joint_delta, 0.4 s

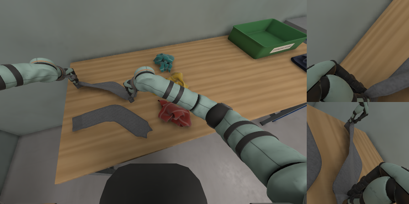R joints 62 12 -50 87 57 -81 48, 510 115 63, 5 4 -100, 69 72 6, 0, tips 12 33 105, 18 41 105, 2 40 105. L joints 79 80 -93 89 67 -41 76, 593 425 63, 5 2 -100, -98 -22 -5, 0, tips 13 -30 106, 18 -42 105, 5 -42 106. Torso joints 225. Base. Head 0 48. Camera 147 2 535, 55 0 -84, 0 -100 0

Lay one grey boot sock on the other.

R461543489629519443547500t504526488i497484492m501493496 L472586519676405415671500t502473489i498516493m499508495 B500500500 E500500
